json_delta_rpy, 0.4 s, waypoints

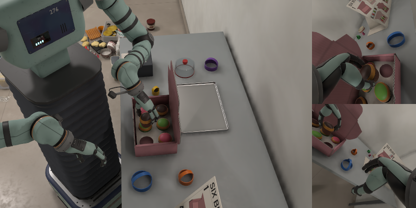R 436 -149 1011, 6 5 -100, 80 60 7, 55, tips 13 5 105, 18 73 106, 3 73 106. L 395 124 948, -1 0 -100, -99 -17 1, 43, tips 13 -12 105, 18 -67 105, 3 -67 105. Base. Camera 969 -377 1880, -48 46 -75, 71 71 -2

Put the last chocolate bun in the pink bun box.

{"right": {"position": {"x": 0.1, "y": -1.1, "z": -0.3}, "grip": 0.69, "thumb": {"thumb_x": 0.1, "thumb_y": 0.7, "thumb_z": 0.0}, "index": {"index_x": 0.0, "index_y": 0.2, "index_z": 0.0}, "middle": {"middle_x": 0.0, "middle_y": 0.2, "middle_z": 0.0}}, "left": {"position": {"x": 23.9, "y": -32.0, "z": -28.3}, "rotation": {"roll": 0.2, "pitch": -0.8, "yaw": 7.1}, "grip": 0.35, "thumb": {"thumb_x": 0.2, "thumb_y": -6.2, "thumb_z": -0.4}, "index": {"index_x": -0.1, "index_y": 3.3, "index_z": -0.2}, "middle": {"middle_x": 0.0, "middle_y": 2.2, "middle_z": -0.3}}, "base": {"forward": -0.1, "left": 0.4, "turn_left": -0.1}}
